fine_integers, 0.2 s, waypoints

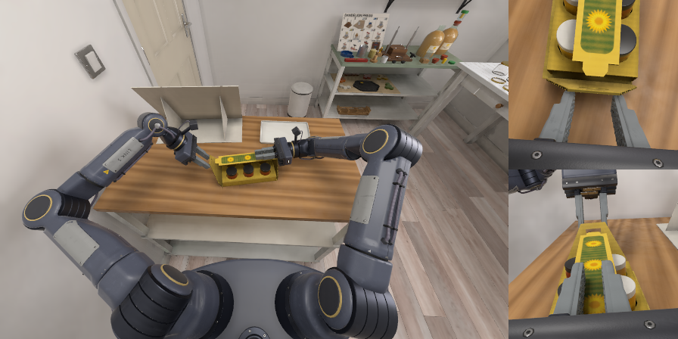R 531 -15 103, -14 99 -6, 99 14 0, 16. L 503 184 96, 7 -54 -84, -99 -14 1, 36. Base. Head 0 52. Camera 49 1 629, 61 0 -79, 0 -100 0
53134,-1476,10275,-11458,-13217,-10814,1638,50315,18382,9577,20369,-17662,5971,3605,0,0,0,7,9078

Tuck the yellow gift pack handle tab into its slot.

53145,-1485,10275,-11464,-13220,-10812,1638,50544,17111,9697,20358,-17670,5990,3605,1,18,1,12,9077
